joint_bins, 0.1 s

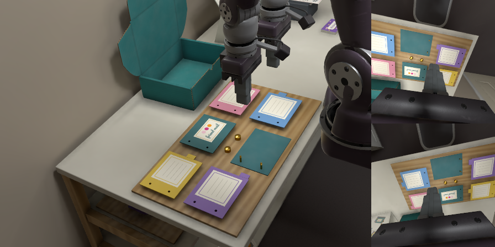R joints -19 17 25 119 1 19 18, 343 -92 254, 0 0 -100, -1 100 0, 0. L joints -23 17 28 116 0 20 23, 342 70 251, 0 0 -100, -1 100 0, 0. Torso joints 852. Base. Camera -53 789 862, 48 -61 -63, -83 -54 -11

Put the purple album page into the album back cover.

128 129 129 128 128 126 128 1 128 130 128 128 128 126 128 1 121 128 128 128
